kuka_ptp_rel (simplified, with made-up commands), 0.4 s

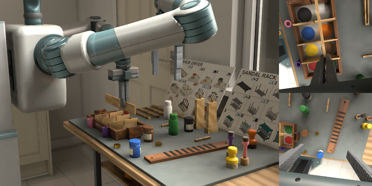R joints 112 53 -88 125 -67 98 -106, 458 -252 310, 0 0 -100, 0 -100 0, 128. L joints 100 25 -103 126 -89 78 10, 450 60 130, 1 0 -100, 100 0 1, 4. Torso joints 675. Base. Camera -323 -1366 541, 50 84 -22, 86 -52 -1

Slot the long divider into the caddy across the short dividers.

L: PTP_REL {A1 -1.71, A2 -0.92, A3 -1.64, A4 1.47, A5 -3.10, A6 -0.97, A7 2.86}
L: GRIP(0.0)
